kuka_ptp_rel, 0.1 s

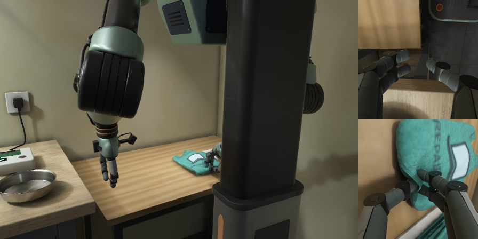R joints -22 -5 81 4 -19 -12, 385 -191 27, 65 6 -76, 75 7 65, 0, tips 0 -8 145, 12 5 148, -12 4 147. L joints -45 18 125 15 -71 10, 208 277 142, 14 -5 -99, -99 1 -14, 22, tips 0 20 145, 12 -19 147, -12 -19 146. Torso joints 909. Base. Camera -580 445 520, 87 -43 -24, -44 -90 1

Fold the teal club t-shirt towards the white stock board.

R: PTP_REL {A1 -0.31, A2 0.05, A3 0.24, A4 0.16, A5 0.06, A6 -0.12}
L: GRIP(22.7)
